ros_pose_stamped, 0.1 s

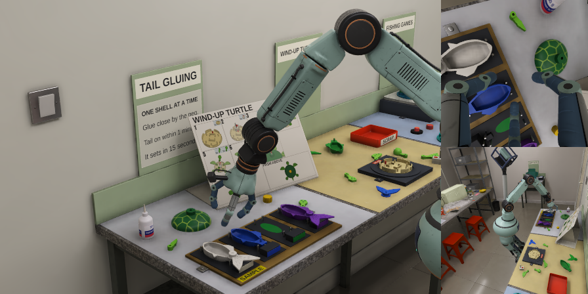R 544 220 86, 38 4 -93, 35 -93 10, 69, tips 0 -43 146, 37 21 146, -37 21 146. Base. Camera -163 1538 823, 45 -82 -34, -88 -47 -3
pose: {position: {x: 0.5439, y: 0.2195, z: 0.0856}, orientation: {x: 0.964, y: 0.183, z: 0.192, w: 0.016}}
gripper: {position: 0.0690}
thumb: {thumb_x: 0.0000, thumb_y: -0.0428, thumb_z: 0.1461}
index: {index_x: 0.0367, index_y: 0.0212, index_z: 0.1462}
middle: {middle_x: -0.0367, middle_y: 0.0212, middle_z: 0.1463}
base: {forward: 0.0000, left: 0.0000, turn_left: 0.000}

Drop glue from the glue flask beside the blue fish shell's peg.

pose: {position: {x: 0.5661, y: 0.2265, z: 0.0970}, orientation: {x: 0.943, y: 0.234, z: 0.237, w: -0.018}}
gripper: {position: 0.0667}
thumb: {thumb_x: 0.0000, thumb_y: -0.0428, thumb_z: 0.1471}
index: {index_x: 0.0366, index_y: 0.0212, index_z: 0.1472}
middle: {middle_x: -0.0377, middle_y: 0.0212, middle_z: 0.1463}
